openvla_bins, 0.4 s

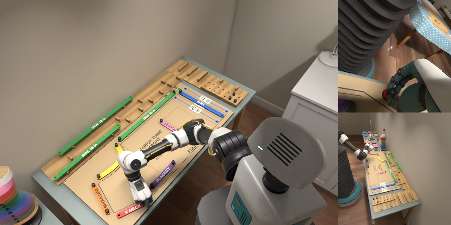R -103 392 1287, 2 69 72, 52 61 -60, 7, tips 15 36 124, 23 58 125, 6 57 124, -10 43 56, -22 42 50. Base. Camera 1248, 0 -66 -75

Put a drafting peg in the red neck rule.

128 127 127 128 128 128 0 126 118 132 129 132 130 128 132 130 128 128 128 128 128 128 128 128 128
